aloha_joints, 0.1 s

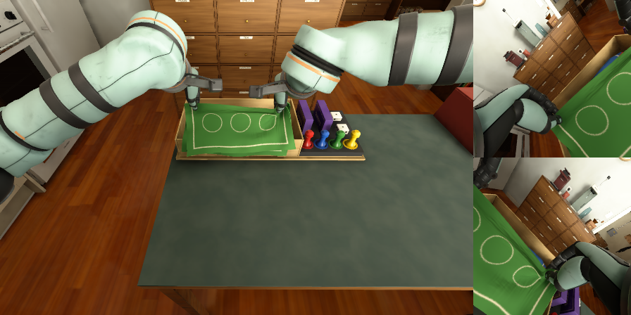R joints 131 55 -104 98 -131 70 -117, 666 -92 114, 12 0 -99, 99 -1 12, 0, tips 12 41 100, 15 51 105, 3 48 104. L joints 93 45 -47 95 79 -109 94, 675 95 121, 12 0 -99, -99 0 -12, 0, tips 13 -36 103, 17 -46 104, 4 -46 104. Torso joints 94. Base. Head 0 28. Camera 267 0 402, 67 0 -75, 0 -100 0
[1.625, 0.792, -0.814, 1.659, 1.383, -1.902, 1.635, 0.00, 0.013, -0.036, 0.103, 0.017, -0.046, 0.104, 0.004, -0.046, 0.104, 2.291, 0.958, -1.813, 1.709, -2.282, 1.214, -2.038, 0.00, 0.012, 0.041, 0.100, 0.015, 0.051, 0.105, 0.003, 0.048, 0.104, 0.094, 0.000, 0.000, 0.000, 0.002, 0.488]

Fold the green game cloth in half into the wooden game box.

[1.606, 0.776, -0.817, 1.629, 1.309, -1.844, 1.594, 0.00, 0.017, -0.062, 0.088, 0.016, -0.028, 0.095, 0.004, -0.037, 0.099, 2.265, 0.940, -1.817, 1.679, -2.320, 1.187, -2.015, 0.00, 0.017, 0.061, 0.089, 0.017, 0.031, 0.096, 0.004, 0.040, 0.100, 0.094, 0.000, 0.000, 0.000, 0.002, 0.488]
